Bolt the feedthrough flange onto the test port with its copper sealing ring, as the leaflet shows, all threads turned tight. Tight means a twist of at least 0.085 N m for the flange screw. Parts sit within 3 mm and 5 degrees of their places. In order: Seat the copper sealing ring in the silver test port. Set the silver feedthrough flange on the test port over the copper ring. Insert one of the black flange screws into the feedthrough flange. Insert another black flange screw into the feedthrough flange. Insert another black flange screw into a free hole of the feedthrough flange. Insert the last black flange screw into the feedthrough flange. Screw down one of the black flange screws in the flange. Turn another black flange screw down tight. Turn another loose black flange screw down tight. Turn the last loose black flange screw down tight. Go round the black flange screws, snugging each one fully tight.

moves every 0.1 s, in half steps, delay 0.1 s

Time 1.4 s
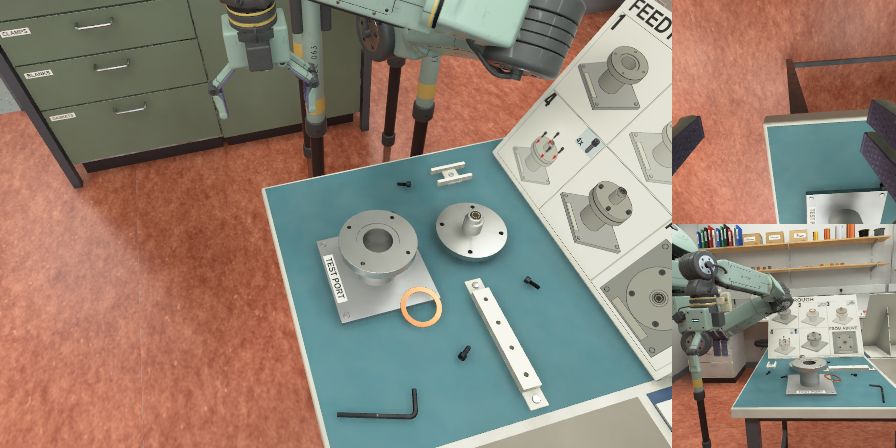C551 R467617406500600500598500520120e553577390

hold
B500498500
B500494500
B500488500
B500481500
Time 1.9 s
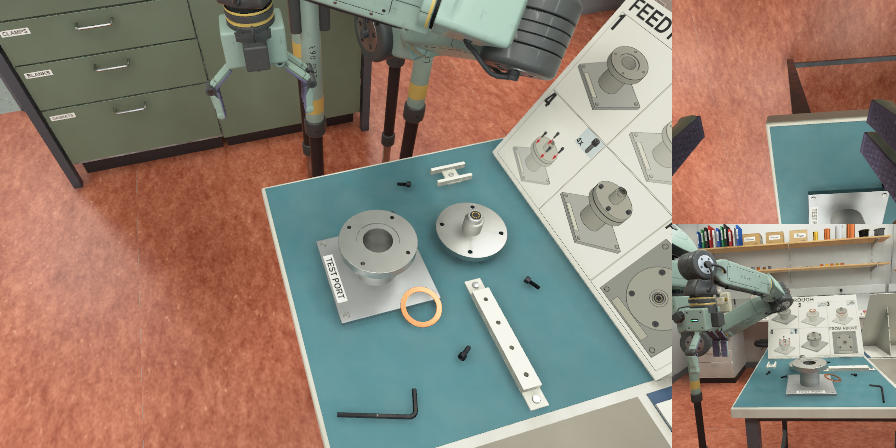C551 R465617406500600500598500520120e552577389

B500475500
B500471500
B500467500
B499463500
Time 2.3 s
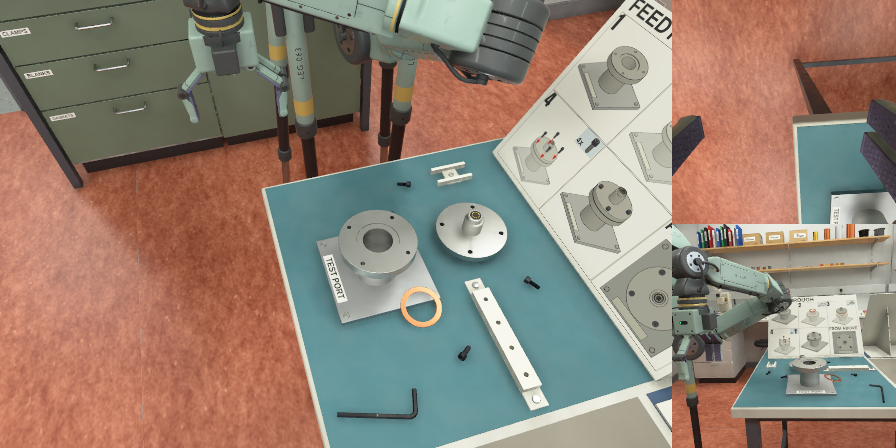C551 R454617404500600500598500520120e542577388

B499460500
B500459500
B500459500
B500460500
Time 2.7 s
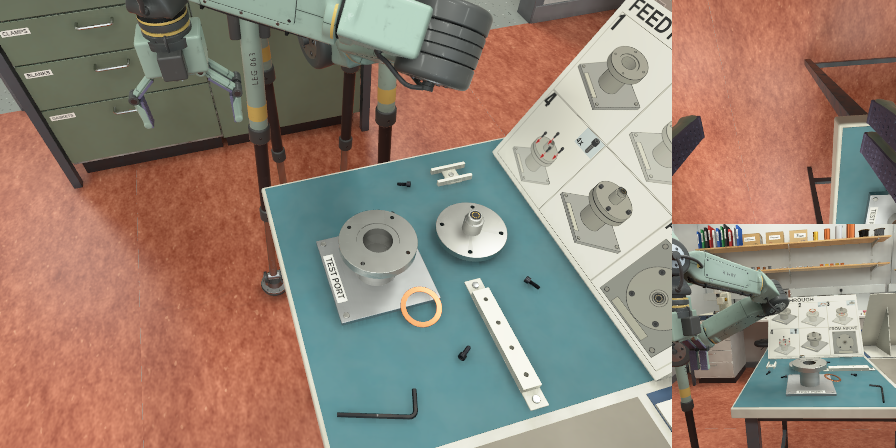C551 R437617400500600500598500520120e526577384

B500461500
B500464500
B499467500
B499471500
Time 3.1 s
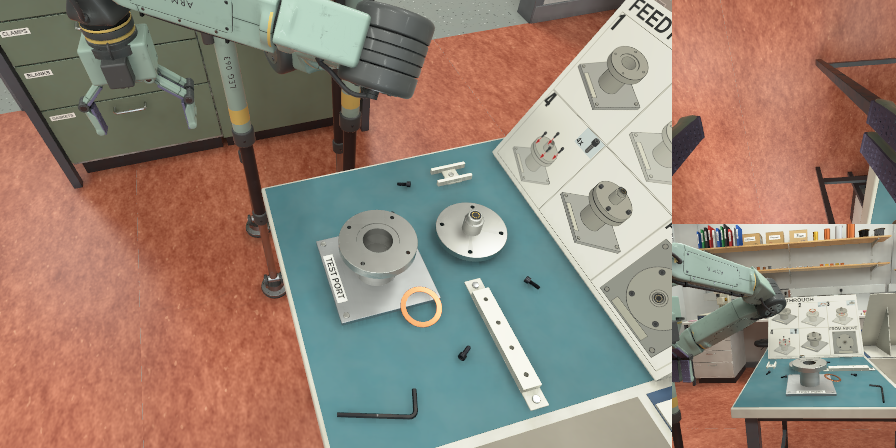C551 R420618397500600500598500520120e509577381

B500476500
B500482500
B500487500
B500493500
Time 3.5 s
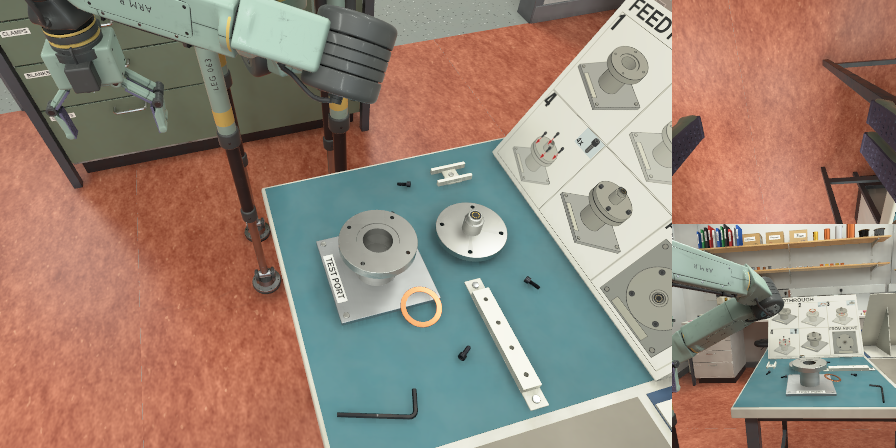C551 R411618395500600500598500520120e498577379

hold
hold
hold
hold
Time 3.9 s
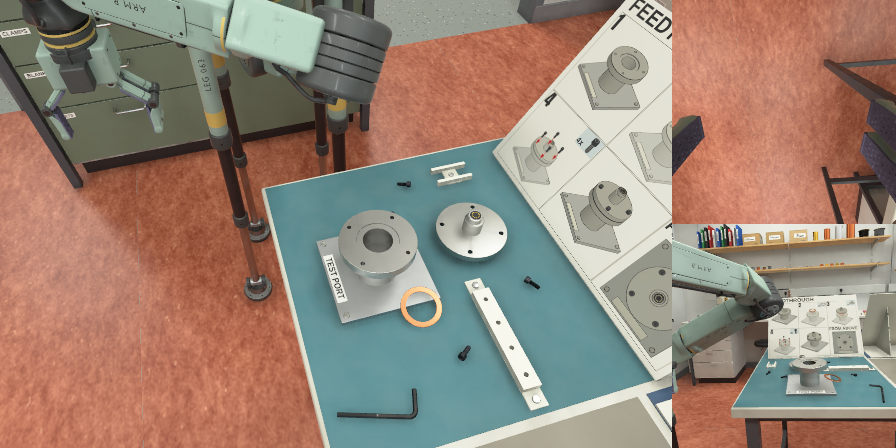C551 R410617395500600500598500520120e496577379

hold
R520484490
R542468477500498500460
R568464462500498500460
R587472451500498500460e574524533
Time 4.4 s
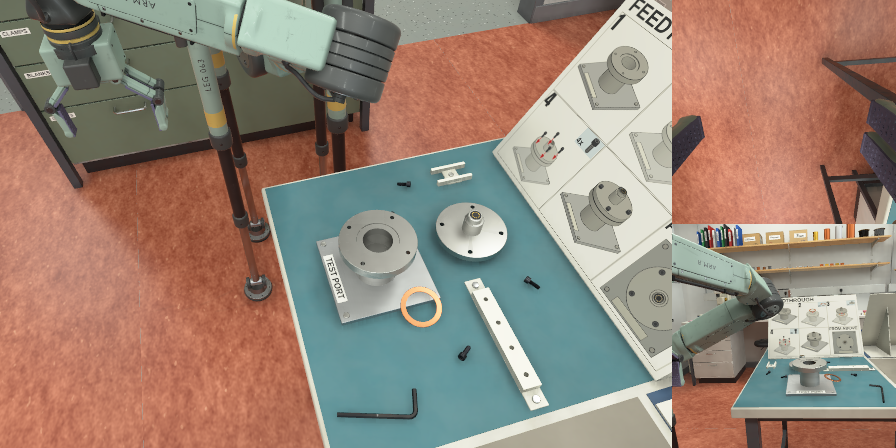C551 R414614393500600500598500520120e500578380

R596480447500498500462e584508555
R597484448e583492571
R599486448e574496571
R598490446499498498500e564492573
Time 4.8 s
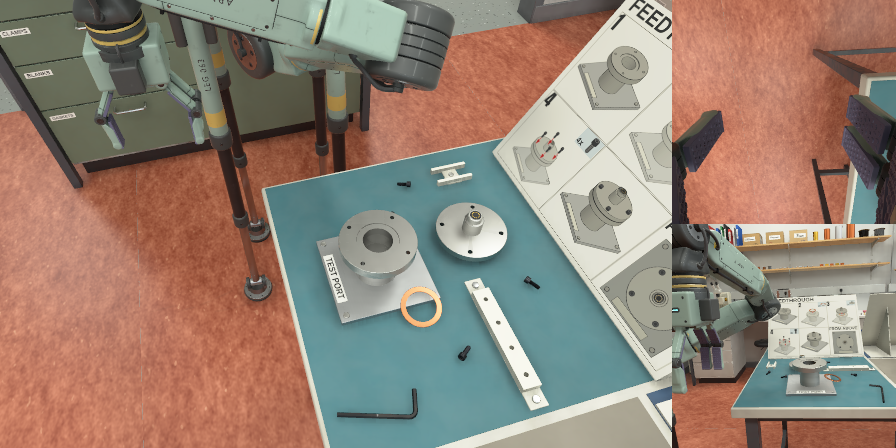C551 R435609381499600500598501521092e519581391

R602494444e556496570
R601496447499498498500e547492569
R598500446e538492564
R600502445499498498500e528488558
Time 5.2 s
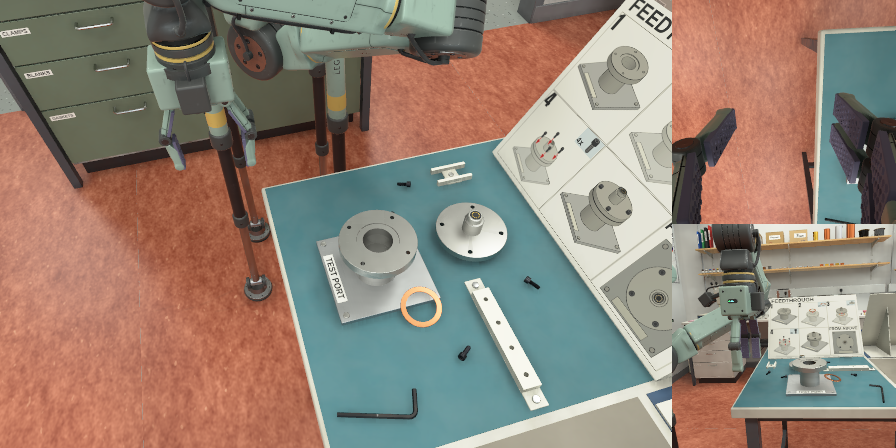C551 R456607370499600500597501522078e532580406

R598502446e524502540
R598504446e519500535
R602510444499498498500e515496535
R598512446e510504522
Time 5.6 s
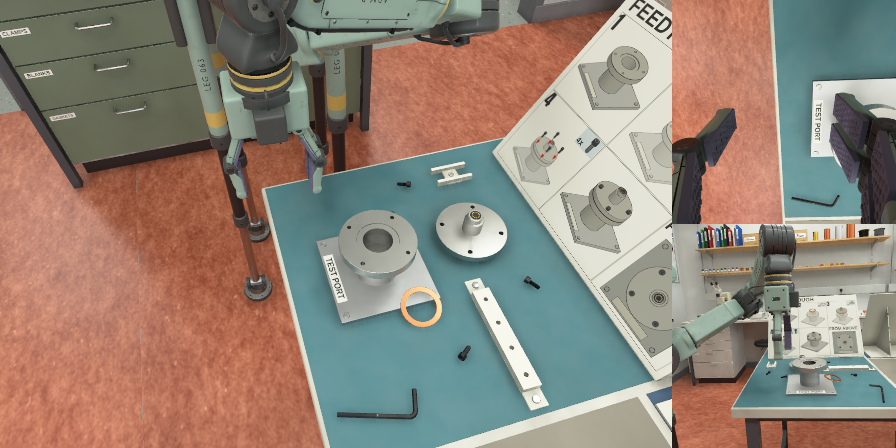C551 R478608357499600501597501523078e538580417

R600514445
R600520445499498498500e508516503
R597528444e503500505
R594534446e501498502
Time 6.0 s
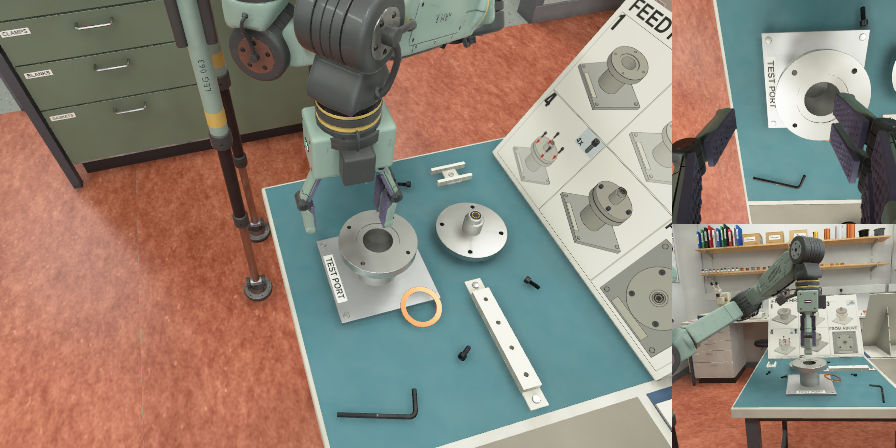C551 R500611346499600501597501524078e540583419

R587544451496498497500
R582558454
R555566467499498498500
R527564482
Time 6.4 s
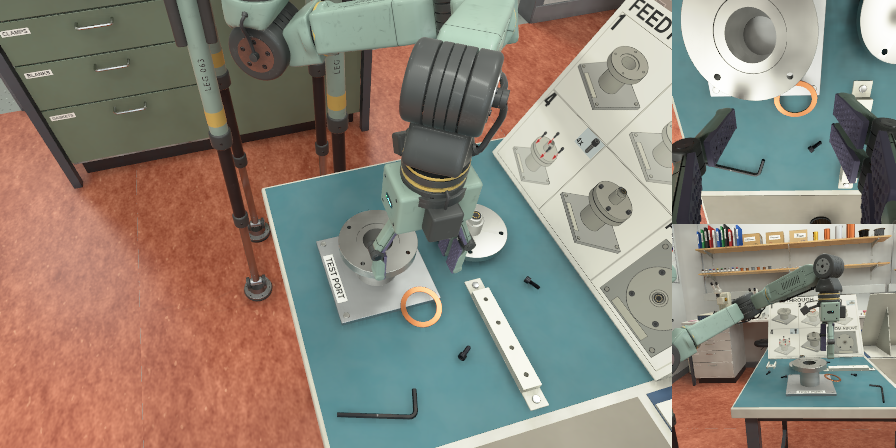C551 R520620335499600500597501525078e541586418

R509546491
R501522497
R499508498
hold
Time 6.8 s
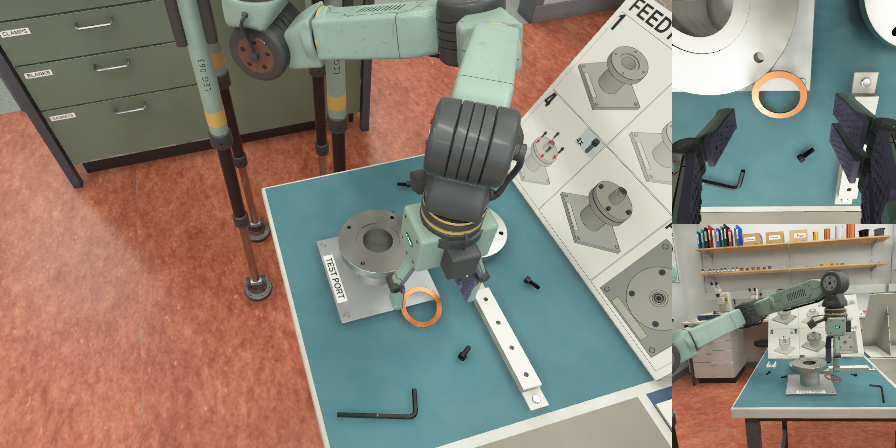C551 R523630332500600501597500526078e542591418

hold
hold
R498514501
R499530503498498501500
